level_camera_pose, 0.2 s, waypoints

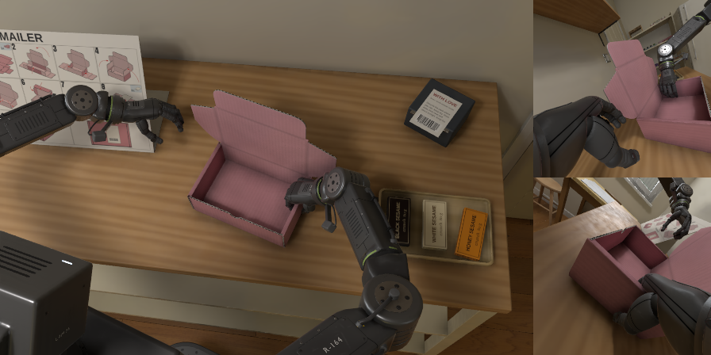R 6 1126 489, 0 100 0, -91 0 41, 3, tips 11 33 103, 17 48 104, 4 49 104, -10 49 101, -23 49 91. L -289 1010 638, 44 88 -19, -86 35 -37, 44, tips 12 -11 104, 17 -67 105, 4 -67 105, -11 -67 102, -23 -70 91. Base. Camera 1140, -6 89 45, 100 6 0
R501781372500600500409500541003t500500500i500500500m500500500r500500500l500500500 L428752409544588481414535463044t500500500i500500500m500500500r500500500l500500500 B500500500

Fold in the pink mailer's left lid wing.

R502783372500600500409500541000t505536477i500480490m500490495r500496499l501498499 L431751416556575465431519430044l500501500
